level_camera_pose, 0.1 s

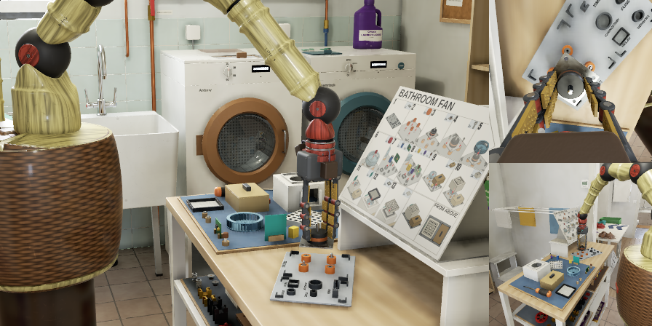R 164 520 1498, 0 100 0, -89 0 -46, 44. Base. Camera 616, 0 24 97, 100 0 0
R541630624500600500411500454044 B500500500

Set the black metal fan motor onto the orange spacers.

R542635623501600500412500453034
